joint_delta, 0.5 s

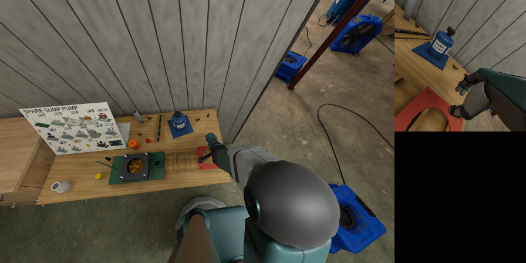R joints -89 35 125 -26 0, 52 520 929, 0 14 -99, 1 99 14, 35, tips 15 22 124, 24 72 125, 7 72 125. Torso joints 703. Base. Head 83 62. Camera -52 237 1635, 6 47 -88, 99 -12 0

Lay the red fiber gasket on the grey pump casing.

R498524497473501499t500500500i500500500m500501500 B500500500
